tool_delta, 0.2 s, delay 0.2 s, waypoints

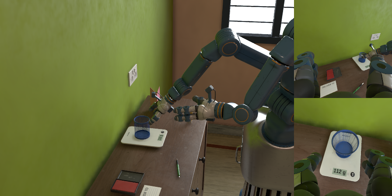R 10 846 1528, -67 74 6, 10 1 99, 91, tips 0 -58 116, 15 56 117, -15 56 117. L 141 599 1145, -82 14 55, 56 -1 83, 115, tips 0 72 116, 15 -71 117, -15 -71 117. Camera 1790, -1 44 90, 100 3 0

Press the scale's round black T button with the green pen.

R458435476474476543465t500518494i500481493m500480493 L500500500
